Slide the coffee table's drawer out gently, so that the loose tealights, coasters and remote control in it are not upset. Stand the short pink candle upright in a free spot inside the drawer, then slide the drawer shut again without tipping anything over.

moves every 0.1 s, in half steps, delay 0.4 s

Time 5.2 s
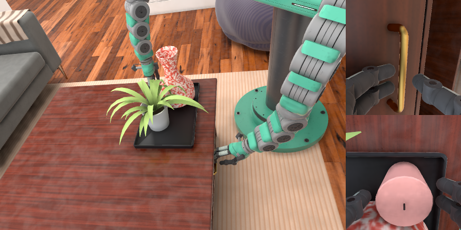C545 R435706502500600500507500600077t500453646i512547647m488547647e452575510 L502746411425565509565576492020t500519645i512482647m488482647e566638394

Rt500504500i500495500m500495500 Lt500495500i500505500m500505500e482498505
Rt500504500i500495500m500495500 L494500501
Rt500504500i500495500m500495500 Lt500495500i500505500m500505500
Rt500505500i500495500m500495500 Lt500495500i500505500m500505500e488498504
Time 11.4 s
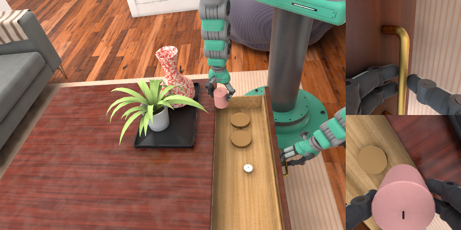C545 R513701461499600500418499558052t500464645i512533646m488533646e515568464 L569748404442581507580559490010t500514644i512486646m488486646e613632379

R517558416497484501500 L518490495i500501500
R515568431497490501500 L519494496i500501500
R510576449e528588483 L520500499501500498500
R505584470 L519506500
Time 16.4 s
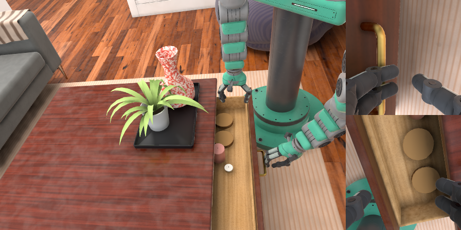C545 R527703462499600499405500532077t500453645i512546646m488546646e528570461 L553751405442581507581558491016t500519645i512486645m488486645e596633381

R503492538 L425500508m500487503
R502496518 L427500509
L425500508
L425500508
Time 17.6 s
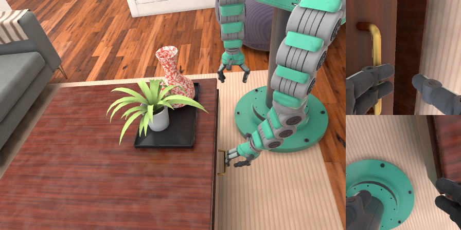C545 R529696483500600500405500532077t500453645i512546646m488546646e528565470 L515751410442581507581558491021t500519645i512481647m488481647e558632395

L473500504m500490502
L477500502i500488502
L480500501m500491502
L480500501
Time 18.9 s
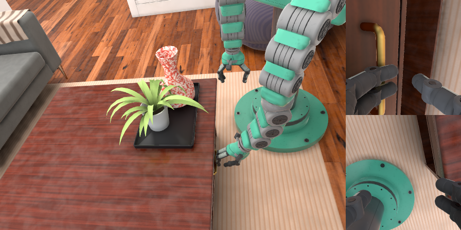C545 R529696483500600500405500532077t500453645i512546646m488546646e528565470 L506751411441581507580559490016t500519645i512485645m488485646e551631399

L565454488i500499498m500499498
L569448493i500509498m500506498
L564452494i500512499m500507499
L555458493
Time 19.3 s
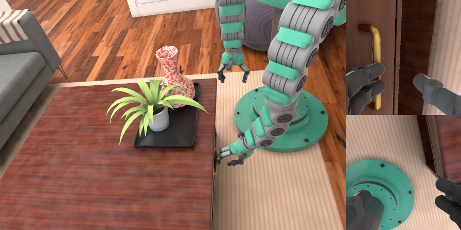C545 R529696484500600500405500532077t500453645i512546646m488546646e528565470 L511748411442581507580559490038t500522646i512466649m488468649e554629397

L538470494m500502500
L527480499
L513490499m500501500
L504496498
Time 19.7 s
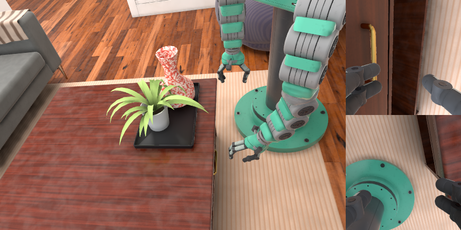C545 R529696483500600500405500532077t500453645i512546646m488546646e528565470 L525738409442581507580559490047t500531646i512466647m488467647e563620391

hold
hold
hold
hold
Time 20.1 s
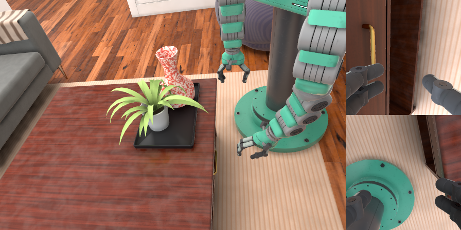C545 R529696484500600500405500532077t500453645i512546646m488546646e528565470 L531733408442581507580559490045t500532646i512469647m488469647e569615388

hold
hold
hold
hold
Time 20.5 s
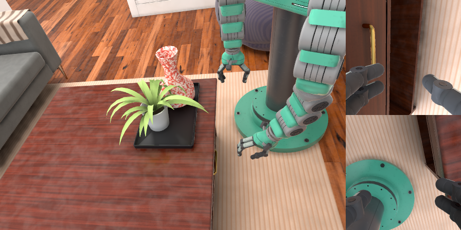C545 R529696484500600500405500532077t500453645i512546646m488546646e528565470 L531733408442581507580559490045t500532646i512469647m488469647e569615388

hold
hold
hold
hold
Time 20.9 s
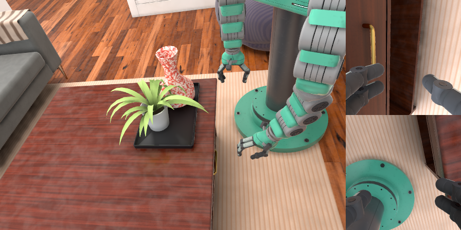C545 R529696484500600500405500532077t500453645i512546646m488546646e528565470 L531733408442581507580559490045t500532646i512469647m488469647e569615388

done
